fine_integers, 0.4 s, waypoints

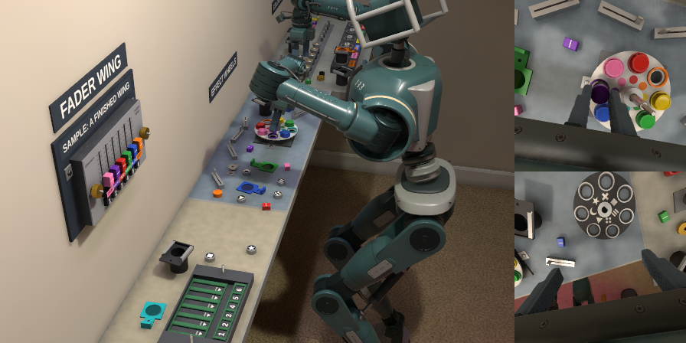R 363 -378 1017, -1 0 -100, -13 -99 0, 110. L 383 -41 929, 26 1 -97, 0 -100 -1, 24. Base. Camera 6 1742 1885, 20 -83 -53, -97 -23 0
36323,-37795,101749,-31327,2017,139,11000,38344,-4145,92934,-31084,60,-4127,2439,0,0,0

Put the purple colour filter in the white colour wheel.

36328,-37776,101777,-31327,2018,132,11000,38380,-4056,92192,-31105,56,-4138,1443,-7,2,-1
